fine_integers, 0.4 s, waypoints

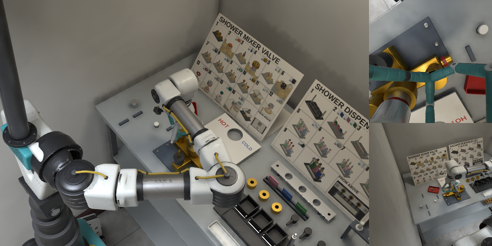R 487 -124 60, 1 0 -100, 89 45 1, 0, tips 0 -4 165, 4 2 166, -4 2 166. Camera -202 -833 1417, 43 44 -79, 75 -66 4
48678,-12420,6045,16473,26681,44,0,0,-424,16521,406,187,16603,-425,158,16590

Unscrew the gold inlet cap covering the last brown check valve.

51275,-12387,5436,16534,26697,-51,1578,0,958,15647,-1506,-815,15421,1469,-865,15414
